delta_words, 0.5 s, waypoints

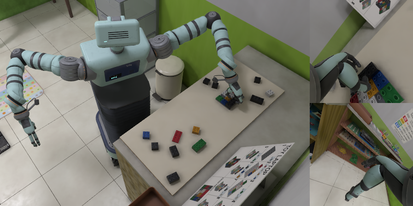R -576 1068 604, 0 100 0, 41 0 -91, 81, tips 13 -10 103, 18 89 104, 3 90 105. L 403 1025 788, 0 100 1, -67 -1 74, 19, tips 14 -17 91, 14 -62 92, 5 -37 62. Base. Camera 1892, 0 80 60, 100 0 0

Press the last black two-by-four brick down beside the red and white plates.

R right 0 tipaway 0 L right 37 up 8 away 6 ccw 34 open 8t499506500i499494500m500500500 B500500500
